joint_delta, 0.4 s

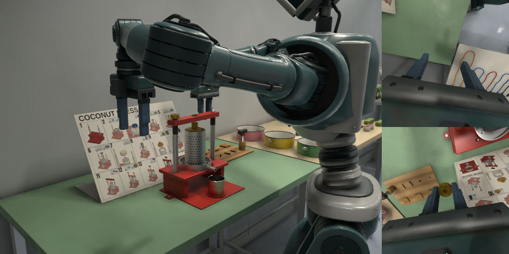R joints 105 54 -107 104 -83 83 -108, 456 -262 218, 1 0 -100, 40 91 0, 27. L joints 115 66 -101 113 -76 97 -64, 400 300 302, 0 0 -100, -94 35 0, 70. Torso joints 438. Base. Camera -38 929 485, 41 -88 -24, -91 -42 0

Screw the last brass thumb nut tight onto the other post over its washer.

R580438582555600597305494 L502499501499502503500500 T498 B500500500
